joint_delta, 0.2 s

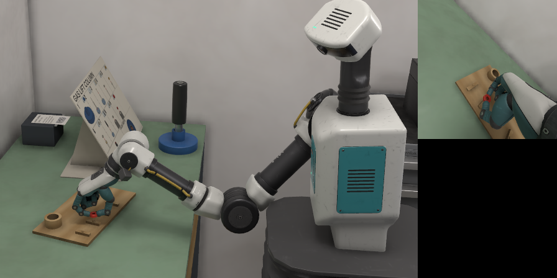R joints 39 -9 88 -4 -85 -7, 622 -154 835, 0 0 -100, 99 16 0, 6, tips 18 32 106, 18 61 108, 6 45 63, -10 42 57, -22 41 52. Torso joints 271. Base. Camera 282 1217 1692, 3 -91 -41, -100 -6 5

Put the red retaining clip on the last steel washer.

R511559543552442509494t500505498i501493497m500500500r499501499l500501499 B500500500
